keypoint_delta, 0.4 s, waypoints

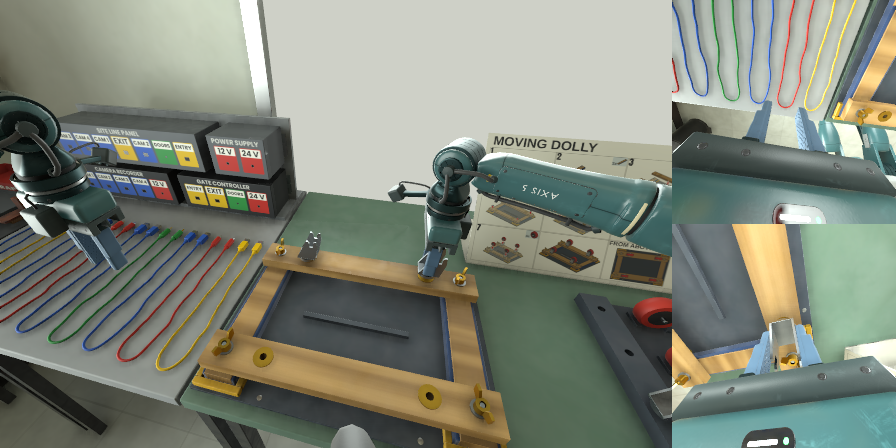R 181 384 391, -2 100 0, 23 0 97, 33. L -361 304 320, 0 100 0, 95 1 -30, 34. Base. Camera 469, 0 60 80, 100 0 0

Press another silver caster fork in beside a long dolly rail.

R500506500507501531493501468 L500500500 B500500500
